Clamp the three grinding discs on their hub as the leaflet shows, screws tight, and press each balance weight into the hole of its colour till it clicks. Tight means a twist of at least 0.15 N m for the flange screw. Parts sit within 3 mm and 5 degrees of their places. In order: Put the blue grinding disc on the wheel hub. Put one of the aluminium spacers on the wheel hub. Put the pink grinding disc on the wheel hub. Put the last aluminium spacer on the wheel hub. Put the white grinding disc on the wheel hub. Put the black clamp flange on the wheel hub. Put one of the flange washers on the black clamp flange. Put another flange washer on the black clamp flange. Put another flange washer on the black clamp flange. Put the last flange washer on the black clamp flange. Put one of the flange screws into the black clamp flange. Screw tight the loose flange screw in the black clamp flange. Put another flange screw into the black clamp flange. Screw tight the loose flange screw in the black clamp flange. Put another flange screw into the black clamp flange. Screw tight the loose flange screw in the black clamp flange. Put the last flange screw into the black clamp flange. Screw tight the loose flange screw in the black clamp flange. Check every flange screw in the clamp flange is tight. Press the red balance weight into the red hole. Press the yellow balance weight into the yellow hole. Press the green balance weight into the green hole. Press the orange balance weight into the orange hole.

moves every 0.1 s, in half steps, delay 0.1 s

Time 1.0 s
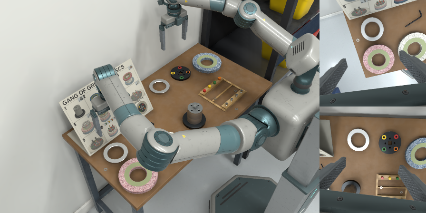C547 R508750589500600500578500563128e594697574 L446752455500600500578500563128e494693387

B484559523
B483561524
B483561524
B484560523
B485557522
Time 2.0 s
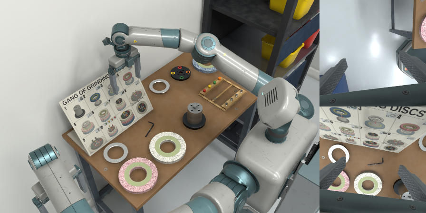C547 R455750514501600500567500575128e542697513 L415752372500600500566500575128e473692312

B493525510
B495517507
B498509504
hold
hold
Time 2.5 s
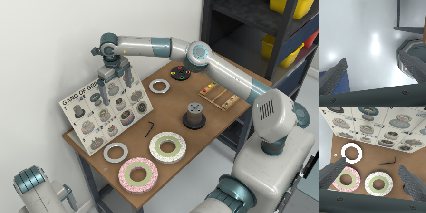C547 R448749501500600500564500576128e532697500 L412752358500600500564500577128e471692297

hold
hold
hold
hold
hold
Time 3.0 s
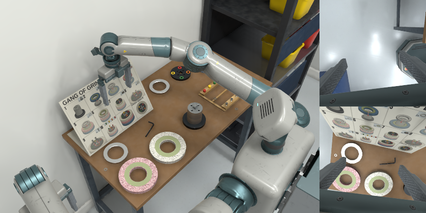C547 R448750501500600500564500576128e532697499 L412752358500600500564500577128e471693297

hold
hold
L504498499
R504498497 L503500495
L505500495502498500500
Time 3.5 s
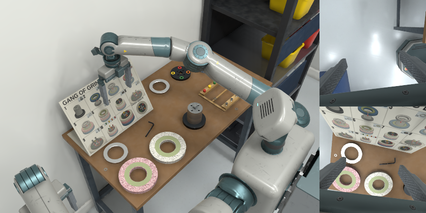C547 R448750501500600500565500576128e532697499 L412752358500600500564500577128e471693297

L509500493502496500500
L511502490502494500500
L512504488502494498500e503508492
L514506488504494497500e504508489
L516508486504494497500e506510487
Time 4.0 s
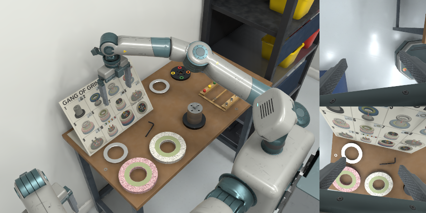C547 R448750501500600500565500576128e532697499 L413753356501600502561498579128e472695294

L518510485504492497500e508516483
L522512485503490495500e505522481
L524516486505490495500e505524481
L524518486505490495500e507528479
L527520488507490495500e507530479
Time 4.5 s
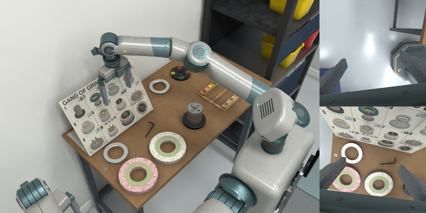C547 R448750501500600500565500576128e532697499 L417756353503600505556494582128e474699290

L529522490507490493500
L529524494507490493500
L532526499507490493500
L535528503507492493500
L535528507507492491500
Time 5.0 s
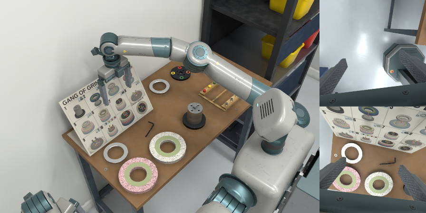C547 R448750501500600500565500576128e532697499 L422762352507599512549486586128e476707284

L536530513507492491500e496550486
L537530519509494491500e491556491
L540530525509496491500e489560494
L541528530508496489500e486562498
L542526536506498489500e480566503
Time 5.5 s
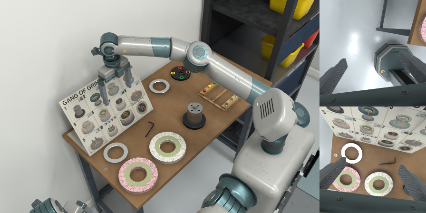C547 R448750501500600500565500576128e532697499 L429769356513597518544478587128e476717281

L543524542507498491500e477562509
L543522548507500491500e475562512
L544520552507502491500e472560516
L544516554505504493500e467556525
L545512556503504493500e466552529
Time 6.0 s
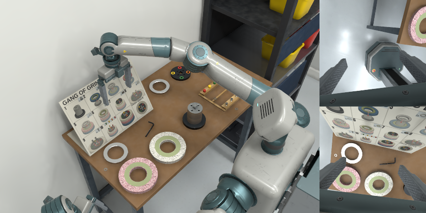C547 R448750501500600500565500576128e532697499 L438774366520595523541470586128e473729282

L545508558503506493500e464548533
Re493502493 L545504560503508495500e463540538
Re493504491 L545500560502508498500e461532540
L545496560500508498500e458526543
R506498499 L547494558500510500500e459520550
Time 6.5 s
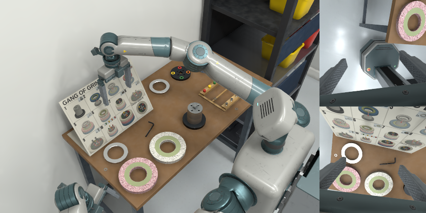C547 R448750501500600500565500576128e532696499 L447776379524594524544468584128e465738288

L544492554498510500500e460512546
L546490552496510503500e461508550
L543486548496510503500e463496548
L543484544497510505500e465494552
L540484539495510507500e466486547
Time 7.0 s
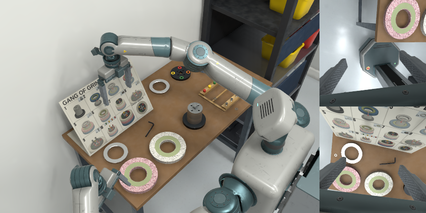C547 R448750501500600500565500576128e532696499 L455775390524595520551470581128e457740298

L539484535495508507500e469484549
Re493508493 L537484531493508509500e473478548
L534482527493508509500e475476548
L532482524494508511500e477474548
L529482520494506511500e481468539
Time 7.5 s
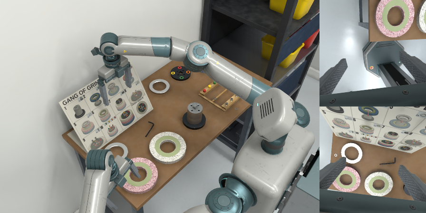C547 R448750501500600500565500576128e532696499 L463772398519597513558478579128e450736309

L527484516494506511500e484466541
L524484515492504511500e485462535
L522484511492504511500e487464532
L520486509494504511500e490466532
L517486506494504511500e492470527
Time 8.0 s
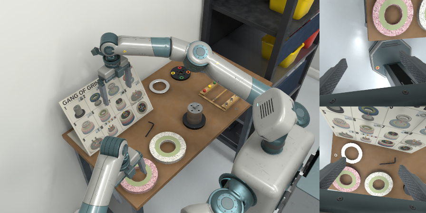C547 R448750501500600500565500576128e532697499 L468769401511599507562488577128e446728317

L515486504493502509500e494470525
L512486502495502509500e495476521
L512488502495502509500e496474517
L510490501495502509500
L510492501495500507500
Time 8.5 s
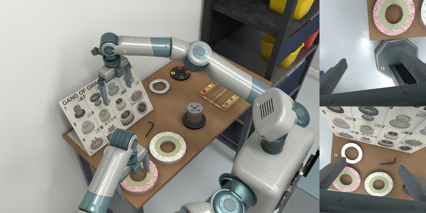C547 R448750501500600500565500576128e532696499 L470766402504600502564496577128e445722322

L508494501497500507500
L506494501e499490510
L504494499498500502500e501490504
Le501494504
L504496499
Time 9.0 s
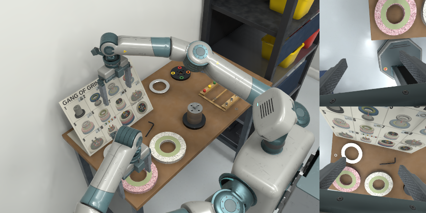C547 R448750501500600500565500576128e532696499 L471765402501600500564500577128e445718324

hold
L504498499500500502500
hold
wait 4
L506496501
hold
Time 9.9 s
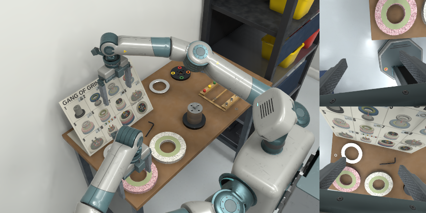C547 R448750501500600500565500576128e532696499 L471765402500600500564500577128e445718324

hold
hold
hold
E491498
E467494
E435487
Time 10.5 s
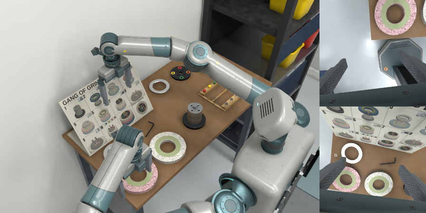C547 R448750501500600500565500576128e532696499 L471765402500600500564500577128e445718325

E402481
E377476
E365474
E368474
E386477
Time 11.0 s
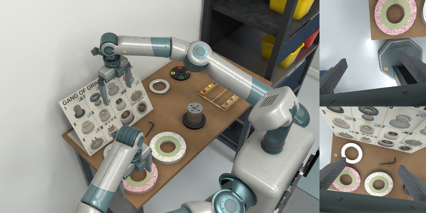C547 R448750501500600500565500576128e532696499 L471765402500600500564500577128e445718325

E416483
hold
hold
hold
hold
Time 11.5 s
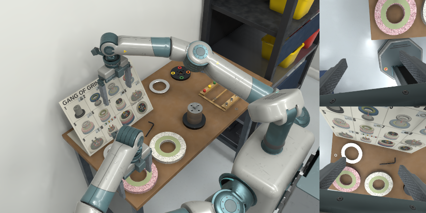C547 R448750501500600500565500576128e532696499 L471765402500600500564500577128e445718325

hold
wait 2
R523506516500504500460
R544514538500510500460
R569526564500516500460
R587534580499520502473
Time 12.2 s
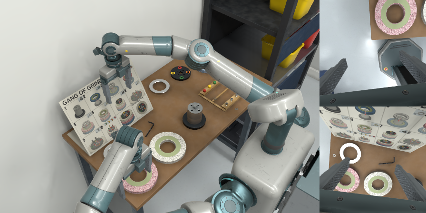C547 R450751503501600500566499575095e535696504 L471765402500600500564500577128e445718325

R599538588499522502500
R602538590498522499500
R601538589498522499500
R600540591498524499500e590510579
R600540591500524500500
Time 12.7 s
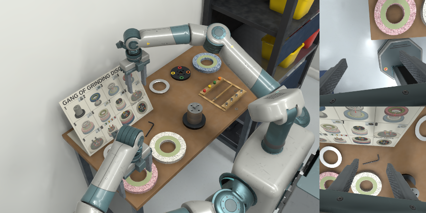C547 R469759522500600500577500564068e555695527 L471765402500600500564500577128e445718324

R602540592500524500500
R602540592500524500500
R602540592498524499500
R602540592498524499500e587520549
R600540591500522500500
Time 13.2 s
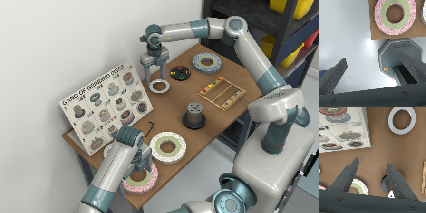C547 R490768543499600500588500548068e576698543 L471765402500600500564500577128e445718324

R600540591500522500500
R600540591501524498500
R599540593501524498500 L503498499
R599540593501524498500e574530526
R600540591500524500500e576528523
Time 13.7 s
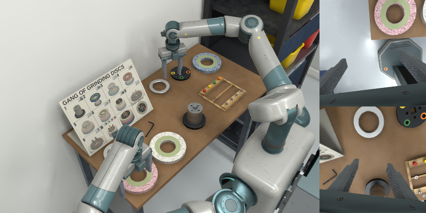C547 R513778566500600500595500531068e599704553 L471765402500600500564500577128e445718324

R600540591500524500500e571526518
R600540591500522500500
R600540591500522500500
R599540593500524500500
R599540593501524498500
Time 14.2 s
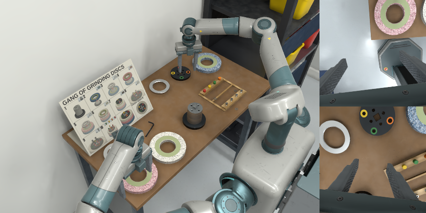C547 R532787584500600499599500515068e612709557 L471765402500600500564500577128e445718324

R598540590503524499500e546530507
R598540590503522499500e540526505
R598538590502524501500
R598538590500524500500
R600540591501524498500
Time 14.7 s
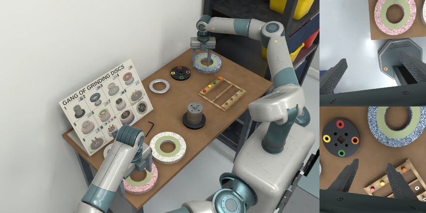C547 R554796607499600499600501495068e625718559 L471765402500600500564500577128e445718324

R598540590503522499500
R595538586503522499500
R587534580503520499500
R572528566503518499500
R551520546503512499500
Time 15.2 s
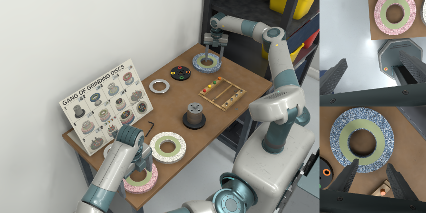C547 R573805625500600499598500480068e627724560 L471765402500600500564500577128e445718324

R528510525
hold
R504498502500502500500
R501496498
hold
